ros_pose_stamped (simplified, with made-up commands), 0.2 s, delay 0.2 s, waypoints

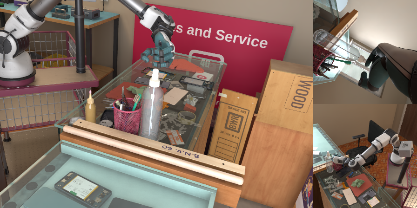R 848 280 1131, 39 -90 -19, 91 41 -6, 8, tips 18 30 107, 18 64 108, 6 43 74, -10 40 66. Camera 1604 -86 1441, -77 42 -48, 43 90 10
pose: {position: {x: 0.8481, y: 0.2801, z: 1.1305}, orientation: {x: 0.402, y: 0.658, z: -0.366, w: 0.521}}
gripper: {position: 0.0081}
thumb: {thumb_x: 0.0179, thumb_y: 0.0305, thumb_z: 0.1066}
index: {index_x: 0.0180, index_y: 0.0637, index_z: 0.1080}
middle: {middle_x: 0.0065, middle_y: 0.0435, middle_z: 0.0739}
ring: {ring_x: -0.0098, ring_y: 0.0402, ring_z: 0.0661}

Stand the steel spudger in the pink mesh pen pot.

pose: {position: {x: 0.8393, y: 0.2983, z: 1.1529}, orientation: {x: 0.402, y: 0.657, z: -0.367, w: 0.522}}
gripper: {position: 0.0086}
thumb: {thumb_x: 0.0180, thumb_y: 0.0305, thumb_z: 0.1066}
index: {index_x: 0.0180, index_y: 0.0636, index_z: 0.1079}
middle: {middle_x: 0.0057, middle_y: 0.0434, middle_z: 0.0734}
ring: {ring_x: -0.0098, ring_y: 0.0402, ring_z: 0.0662}
